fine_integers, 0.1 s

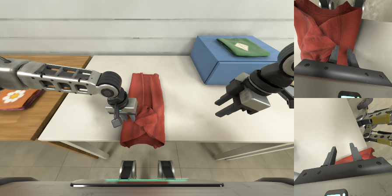R 310 -266 912, 7 19 -98, -93 36 0, 42. L 321 80 809, -1 -14 -99, 11 98 -14, 26. Base. Head 0 52. Camera 116 0 1216, 62 0 -78, 0 -100 0
31010,-26642,91159,-16840,24443,1729,4220,32073,8002,80917,-1782,-31230,2147,2610,0,0,0,10,9001

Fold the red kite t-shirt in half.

31029,-26652,91138,-16840,24444,1727,4220,32069,8492,81163,-1987,-31208,2144,2911,0,-4,-2,10,9001
